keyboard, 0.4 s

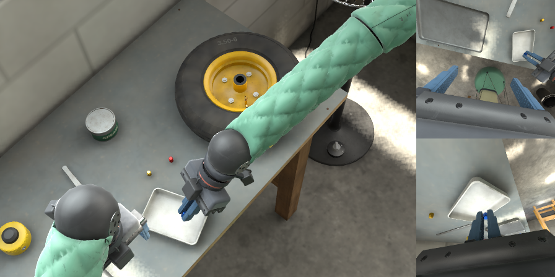R -117 1132 429, -49 83 -27, 48 -1 -88, 9. L -210 921 268, 0 100 0, 67 0 74, 110. Camera 1190, -5 88 47, 100 6 0

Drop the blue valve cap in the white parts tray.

R> d2 f1 w2 x9 L> d2 r1 w1
